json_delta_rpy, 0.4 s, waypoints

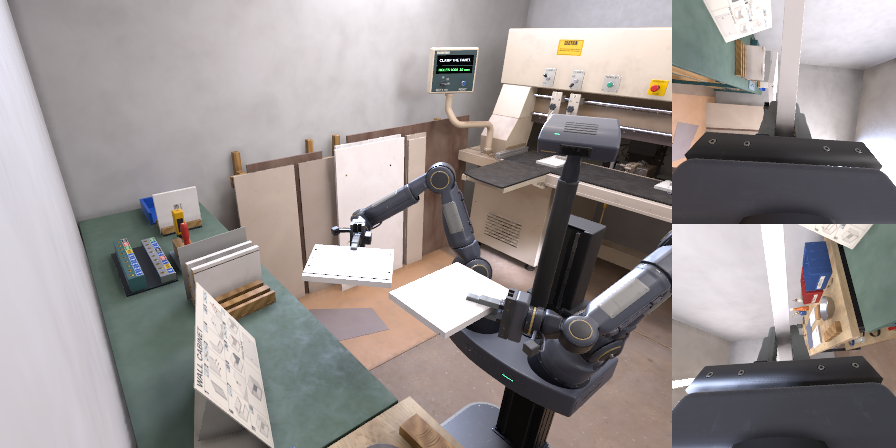R 443 -366 319, 71 70 -1, -1 -1 -100, 18. L 406 45 355, 41 -91 0, 0 0 100, 18. Base. Camera 1123 515 946, -52 -74 -43, -82 57 -1

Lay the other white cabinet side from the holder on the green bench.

{"right": {"position": {"x": -0.1, "y": 0.4, "z": 1.3}, "rotation": {"roll": 0.6, "pitch": -0.6, "yaw": 0.0}, "grip": 0.01}, "left": {"position": {"x": 0.0, "y": 0.3, "z": 1.2}, "rotation": {"roll": -0.6, "pitch": -0.2, "yaw": 0.0}, "grip": 0.00}, "base": {"forward": -7.9, "left": 86.5, "turn_left": 0.2}}
